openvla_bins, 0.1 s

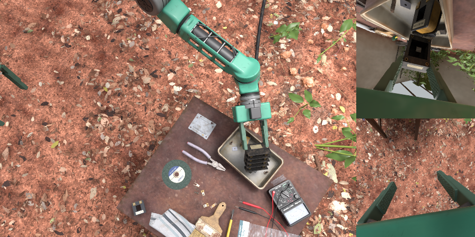R -446 -41 700, 21 48 85, -29 86 -42, 104. L 251 92 853, 13 99 2, 99 -13 4, 58. Base. Camera 943, 0 -32 -95

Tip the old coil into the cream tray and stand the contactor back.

128 128 128 128 128 128 255 128 128 128 128 128 128 117 128 128 128
